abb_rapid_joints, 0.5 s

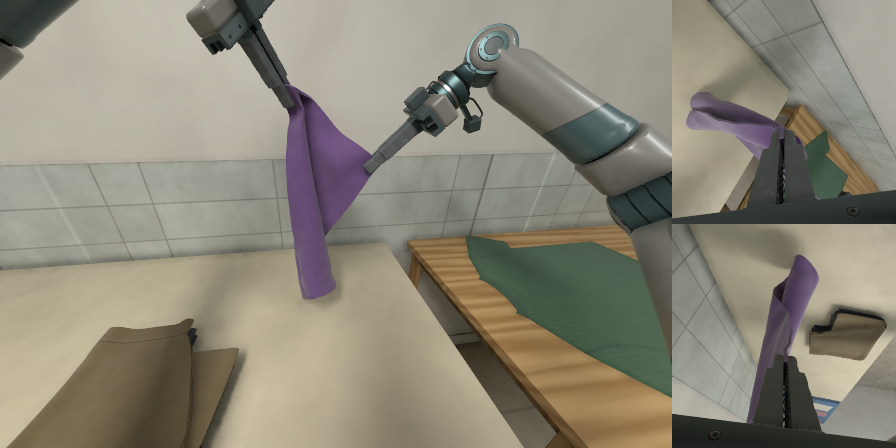R joints 113 45 -71 87 124 -82 -28, 619 -155 1246, 19 68 -70, -98 17 -10, 3. L joints 127 19 -72 68 104 -90 -70, 653 9 1372, 46 -45 -77, 59 -49 64, 3. Torso joints 579. Base. Head -8 25. Camera 147 -14 1337, 90 -13 -43, -14 -99 0
T_ROB_R: MoveAbsJ [112.9,44.8,-71.2,87.0,124.0,-82.3,-27.7], vmax, fine, tool0;
T_ROB_R: g_MoveTo 3.1;
T_ROB_L: MoveAbsJ [127.2,18.6,-71.5,68.3,104.3,-90.0,-69.9], vmax, fine, tool0;
T_ROB_L: g_MoveTo 3.2;
Set_torso [579.3];
Set_base [0.0,0.0,0.0];
Set_head [-8.0,25.0];

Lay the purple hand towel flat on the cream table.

T_ROB_R: MoveAbsJ [121.5,40.1,-74.7,82.3,114.3,-92.8,-31.4], vmax, fine, tool0;
T_ROB_R: g_MoveTo 0.0;
T_ROB_L: MoveAbsJ [130.1,16.0,-76.2,68.8,100.4,-92.9,-55.2], vmax, fine, tool0;
T_ROB_L: g_MoveTo 0.4;
Set_base [-0.1,0.1,0.0];
